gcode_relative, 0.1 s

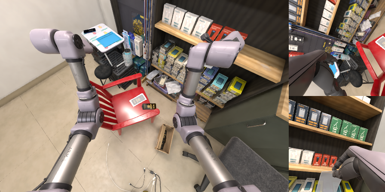R 631 -362 1007, 60 -20 -78, 36 -80 48, 0, tips 13 40 125, 21 51 126, 5 43 72, -11 40 63, -27 38 58. L 661 312 923, 29 44 -85, -75 66 8, 96, tips 15 12 123, 26 -105 124, 5 -106 125, -16 -106 122, -40 -102 103. Base. Head -1 64. Camera 222 -1 1313, 44 -1 -90, -2 -100 0

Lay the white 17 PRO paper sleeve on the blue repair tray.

M100 (base) 0.1 1.8 0.0
